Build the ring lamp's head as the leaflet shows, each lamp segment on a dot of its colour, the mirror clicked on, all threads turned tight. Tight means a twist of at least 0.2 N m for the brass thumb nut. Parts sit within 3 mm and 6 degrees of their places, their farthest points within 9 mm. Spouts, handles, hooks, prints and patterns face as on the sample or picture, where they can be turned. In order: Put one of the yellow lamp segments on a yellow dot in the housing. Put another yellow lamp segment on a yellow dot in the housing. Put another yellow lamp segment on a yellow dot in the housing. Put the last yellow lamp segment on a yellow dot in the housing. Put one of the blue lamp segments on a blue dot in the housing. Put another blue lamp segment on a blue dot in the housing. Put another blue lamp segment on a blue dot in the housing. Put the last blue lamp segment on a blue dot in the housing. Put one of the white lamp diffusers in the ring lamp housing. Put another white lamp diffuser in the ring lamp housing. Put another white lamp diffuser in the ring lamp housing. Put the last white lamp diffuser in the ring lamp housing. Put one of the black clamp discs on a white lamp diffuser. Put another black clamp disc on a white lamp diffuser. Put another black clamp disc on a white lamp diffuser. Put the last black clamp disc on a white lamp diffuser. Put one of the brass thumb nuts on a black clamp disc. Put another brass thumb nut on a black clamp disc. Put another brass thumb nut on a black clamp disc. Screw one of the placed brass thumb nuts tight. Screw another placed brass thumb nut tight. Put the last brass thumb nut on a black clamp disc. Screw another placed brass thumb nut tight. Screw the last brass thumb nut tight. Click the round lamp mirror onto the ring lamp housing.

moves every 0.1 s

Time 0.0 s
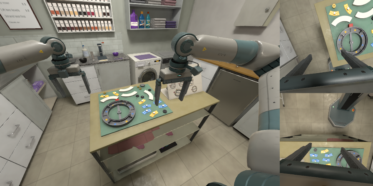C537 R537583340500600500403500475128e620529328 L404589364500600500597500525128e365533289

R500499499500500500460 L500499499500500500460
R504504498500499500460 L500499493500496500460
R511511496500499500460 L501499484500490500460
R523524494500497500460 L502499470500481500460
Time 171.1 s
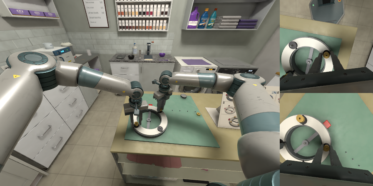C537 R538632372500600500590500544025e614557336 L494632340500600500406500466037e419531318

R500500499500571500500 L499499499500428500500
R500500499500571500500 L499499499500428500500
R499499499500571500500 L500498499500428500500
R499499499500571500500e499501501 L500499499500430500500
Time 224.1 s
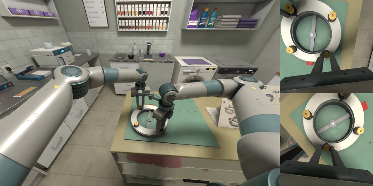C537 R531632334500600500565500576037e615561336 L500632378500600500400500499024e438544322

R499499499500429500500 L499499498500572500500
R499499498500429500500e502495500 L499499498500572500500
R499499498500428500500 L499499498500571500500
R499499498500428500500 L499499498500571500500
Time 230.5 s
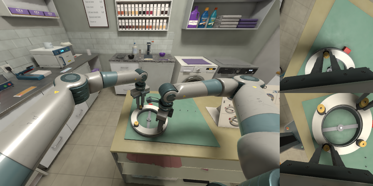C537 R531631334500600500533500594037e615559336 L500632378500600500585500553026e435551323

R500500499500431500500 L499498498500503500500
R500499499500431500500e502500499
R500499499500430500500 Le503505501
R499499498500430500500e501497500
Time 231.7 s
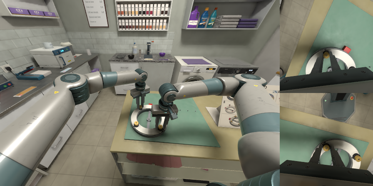C537 R531631334500600500400500497037e615557336 L500632378500600500586500552025e435551323

hold
hold
L499498498500524500500
L499499498500545500500
L499499498500544500500
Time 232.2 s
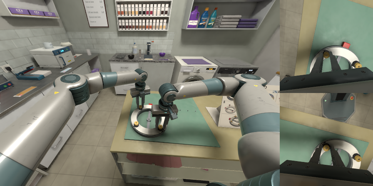C537 R531631334500600500400500498037e615557336 L500632378500600500597500524026e435552323

L499499499500526500500
hold
hold
hold
hold
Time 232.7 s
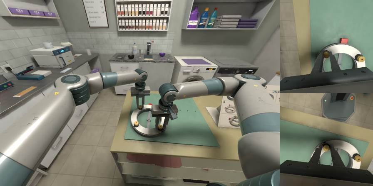C537 R531631334500600500400500498037e615557336 L500632378500600500600500509025e435553323

L499499499501523500500
L499499499501543500500
L499499498500542500500
L499499498500527500500
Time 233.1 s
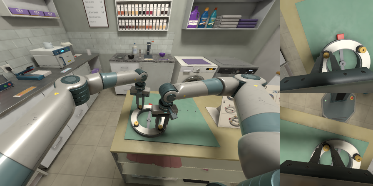C537 R531631334500600500400500498037e615557336 L500632378500600500597500476026e435553323

hold
hold
hold
hold
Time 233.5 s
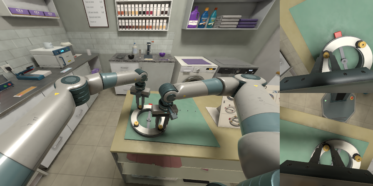C537 R531631334500600500400500498037e615557336 L500632378500600500595500468026e435553323

L499499498500478500511
L499499498500455500500e505497501
L499499499500438500500
L500498499500433500500
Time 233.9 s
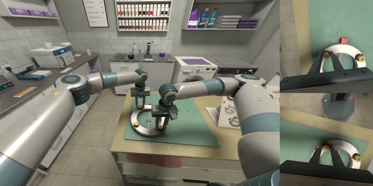C537 R531632334500600500400500498037e615558336 L500632378500600500598500518037e435553323

R500499498 L500499498500431500500
L499499498500430500500
L499499498500430500500
L499498499500430500500
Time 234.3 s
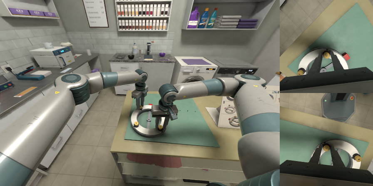C537 R531632334500600500400500498037e615558336 L500632378500600500553500585037e436552323

L500498499500431500500e505494499
L500499499501431500500
L500499499501431500500
L499499498500430500500
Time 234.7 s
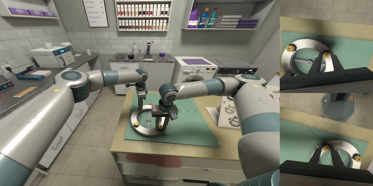C537 R531632334500600500400500498037e615558336 L500632378500600500473500596037e437549323

L499499498500441499500
L499499499500462500500
L499499499501494500463
L499498499500527500500
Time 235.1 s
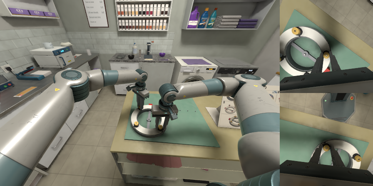C537 R531632334500600500400500498037e615558336 L500632378500600500440500580025e437548323

L499498498500543500500
L499498498500535500500
L500499498500519500500
hold
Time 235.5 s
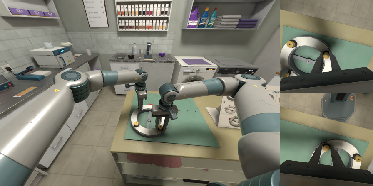C537 R531632334500600500400500498037e615558336 L500632378500600500472500596026e436549323

L500499498
hold
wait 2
R499499499500523500463
R499499499500545500500
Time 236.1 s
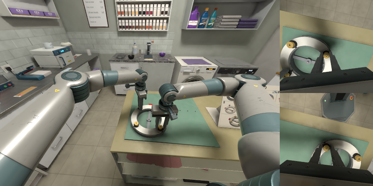C537 R531632334500600500400500503026e615558335 L500632378500600500473500596026e437549323

R499499499500562500500
R499499499500566500500e500502500
R499499499500568500500
R499499499500568500500
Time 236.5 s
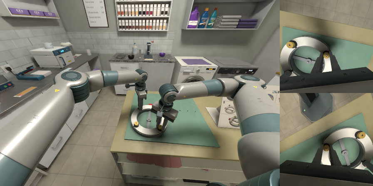C537 R531632334500600500430500571026e615559335 L500632378499600500473500596026e437549323

R499499499500568500500
R499499499500568500500e500503500
R499499499500568500500
R499499499500568500500
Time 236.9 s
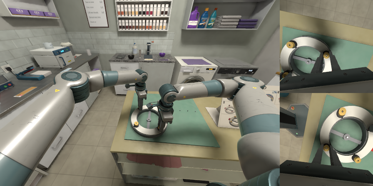C537 R531632334500600500503500600026e615560335 L500632378499600500473500596026e437549323

R499499499500568500500e500503500
R499499499500568500500
R499499499500568500500e500501500
R499499499500568500500
